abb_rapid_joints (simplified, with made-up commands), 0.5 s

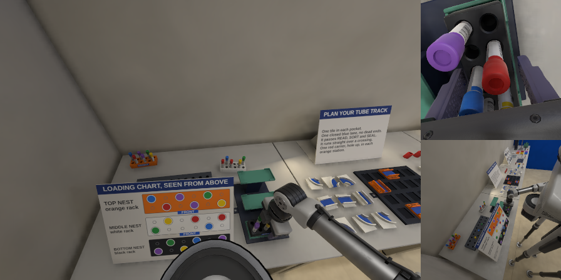R joints 109 95 -107 141 81 -75 -69, 467 -190 848, 0 1 -100, -98 -20 0, 62. Torso joints 666. Base. Camera 253 8 1464, 74 7 -67, 9 -100 0
MoveAbsJ [108.8,95.2,-107.1,140.9,80.6,-74.7,-69.3], v10, fine, tool0;
g_MoveTo 62.5;
Set_torso [666.2];
Set_base [0.0,0.0,0.0];

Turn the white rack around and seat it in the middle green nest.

MoveAbsJ [111.0,100.5,-92.9,142.5,94.9,-79.5,-71.0], v200, fine, tool0;
Set_base [-0.2,-0.2,0.0];
